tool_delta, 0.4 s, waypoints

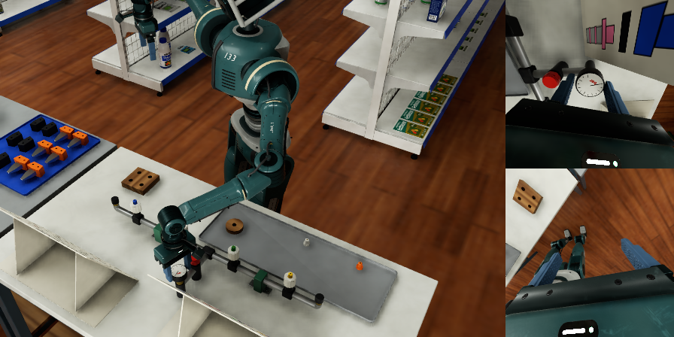R -381 901 1747, 0 100 0, -44 0 90, 110. L -201 1177 935, 0 100 0, -74 0 -67, 55. Base. Camera 2127, 1 65 76, 100 -1 0

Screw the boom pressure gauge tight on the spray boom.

R500500501501501500500 L500501500500500401500 B500500500
